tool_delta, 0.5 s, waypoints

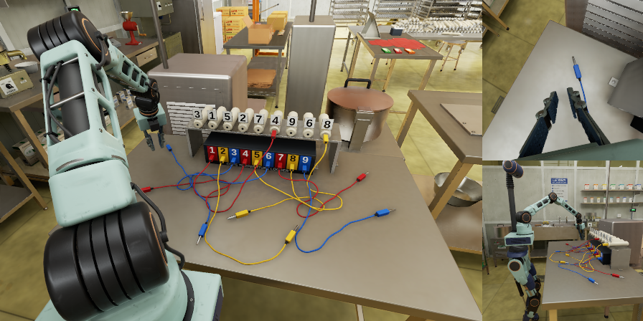R -359 535 833, -16 95 28, 86 -1 50, 25. Base. Camera 1465, -2 60 80, 100 3 0

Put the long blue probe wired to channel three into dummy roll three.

R542554522500501500500
